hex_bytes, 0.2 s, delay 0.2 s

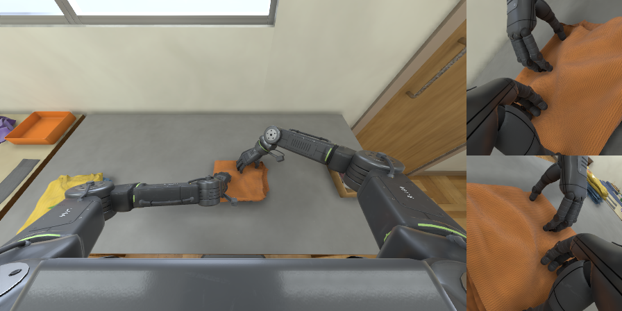R 69 606 357, 0 100 0, -95 0 -30, 60, tips 13 3 105, 18 76 105, 4 75 105, -11 76 102, -23 77 91. L -32 607 267, 0 100 0, -29 0 -96, 60, tips 13 -3 104, 17 -75 105, 3 -75 105, -11 -75 102, -23 -76 91. Base. Head 0 54. Camera 1407, 0 81 58, 100 0 0

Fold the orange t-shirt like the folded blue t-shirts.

80C7EE7F47FD8028AA3E18008008007FE7F47FF8008008008008008008008008007C97C77F58008038AF42A800800800800800800800800800800800800800800800800800800800800
